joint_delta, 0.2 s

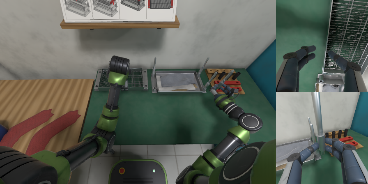R joints 49 -5 125 74 -82 40, 518 -455 932, 94 -27 -21, -27 -96 1, 13, tips 0 -16 145, 12 15 146, -12 14 146. L joints -19 22 113 -12 -97 -167, 574 77 881, 0 0 -100, 100 0 0, 33, tips 0 26 146, 12 -24 146, -12 -25 147. Torso joints 479. Base. Head 0 55. Camera 105 -1 1474, 57 0 -82, 0 -100 0

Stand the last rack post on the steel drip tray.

R463468528495506495487t500516493i500486494m500487495 L500500500500500500501t500501500i500500500m500500500 B500500500
